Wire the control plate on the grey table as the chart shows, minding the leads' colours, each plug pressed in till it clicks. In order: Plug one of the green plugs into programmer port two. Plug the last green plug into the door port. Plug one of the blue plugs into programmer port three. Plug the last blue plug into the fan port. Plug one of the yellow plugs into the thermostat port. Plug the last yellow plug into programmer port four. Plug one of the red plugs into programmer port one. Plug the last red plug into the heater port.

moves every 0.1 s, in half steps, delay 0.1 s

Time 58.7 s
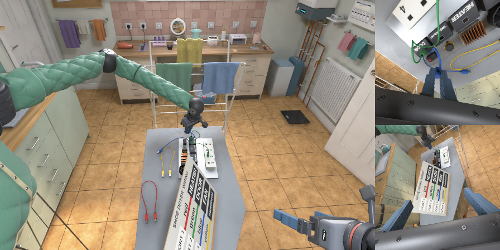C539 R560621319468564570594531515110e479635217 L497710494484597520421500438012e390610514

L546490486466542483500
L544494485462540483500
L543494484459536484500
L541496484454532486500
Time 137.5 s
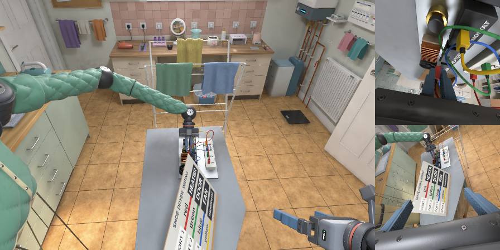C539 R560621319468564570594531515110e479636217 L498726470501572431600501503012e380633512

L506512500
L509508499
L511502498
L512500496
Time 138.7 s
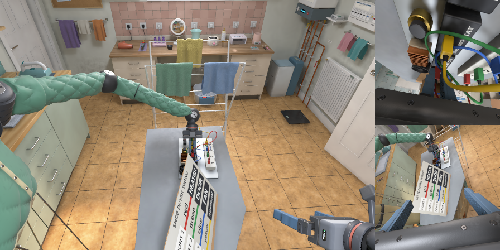C539 R560621319468564570594531515110e479636217 L503731470501572431600500502012e386637509

L501504498
hold
hold
L499506497
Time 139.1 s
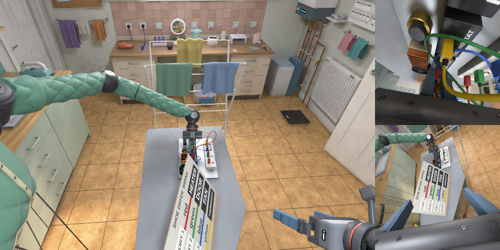C539 R560621318468564570594531515110e479636217 L503731470501572431600501502012e387637509

L499510497
L499510497
L499512497
L499514497
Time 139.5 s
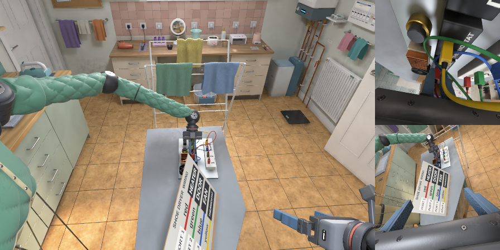C539 R560621319468564570594531515110e479636218 L503732470501572430600501502012e387638508

L499514497
hold
hold
hold
L499502497
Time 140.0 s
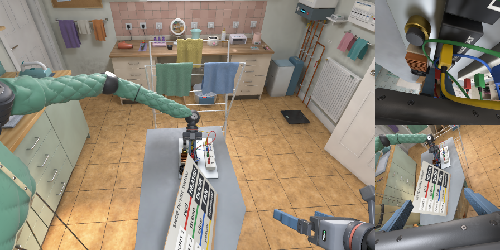C539 R560621318468564570594531515110e479636218 L503734470501572430600501502012e387639508

L499498497503498499514
hold
hold
hold
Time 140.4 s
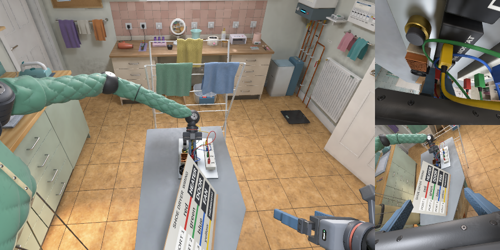C539 R560621319468564570594531515110e479636218 L503734470501572431600501502022e387638508

L498492499
L497476514
L497460531
L496440550506500500500
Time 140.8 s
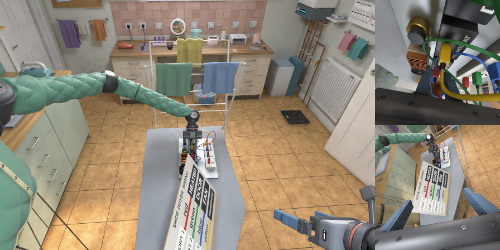C539 R560621319468564570594531515110e479636217 L503731473502573431600500502026e386637509

L496426561513500499500e506462511
L497426557530500499500e505446515
L497430546545500500500e509440514
L499426536551500502500
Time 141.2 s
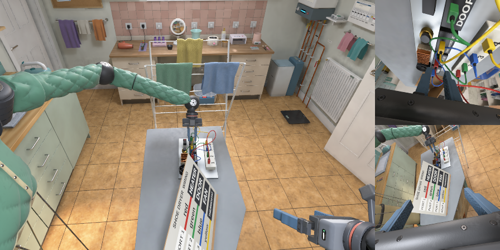C539 R560621319468564570594531514110e478635217 L503717485502583444600500502026e382627513

L499418532547500501500
L499404530532500501500
L498396533513500501534
L498390533e507466503
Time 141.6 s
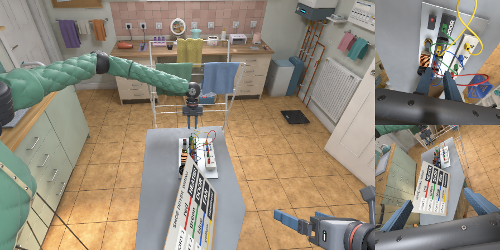C539 R560621318468564570594531515110e479636217 L503698493501595469600500503026e379614517

L497396531e513470501
L497406525e513474499
L497426518
L499458508
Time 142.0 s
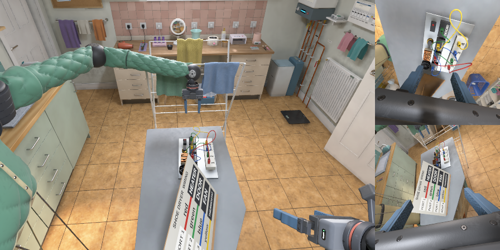C539 R560621319468564570594531515110e479635217 L503678500501595469600499503060e375606520

hold
hold
L496498499
hold
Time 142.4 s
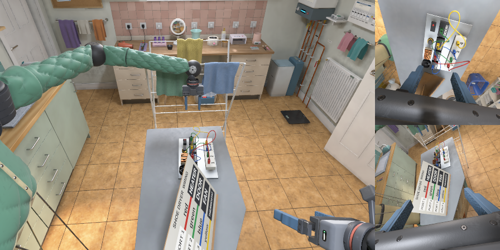C539 R560621318468564570594531515110e479636217 L503675501501595469600500502060e375605520

hold
hold
L496494494
hold
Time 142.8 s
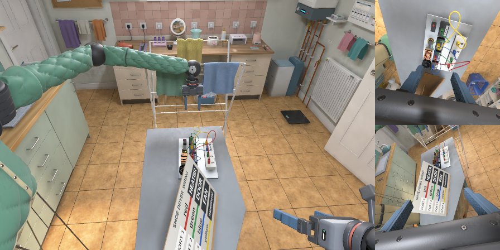C539 R560621319468564570594531515110e479636217 L502675501501595469600500502060e374605520

hold
hold
hold
hold
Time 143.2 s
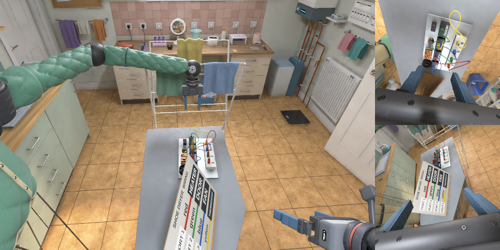C539 R560621319468564570594531515110e479636217 L502675500501595469600500502060e374605520

hold
hold
hold
hold
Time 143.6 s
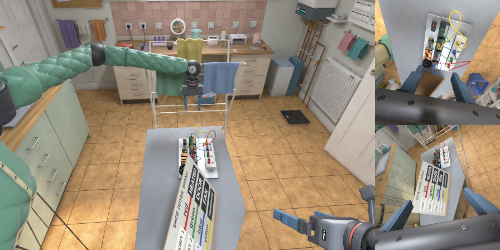C539 R560621319468564570594531515110e479636217 L502675500501595469600500502060e374605520

done
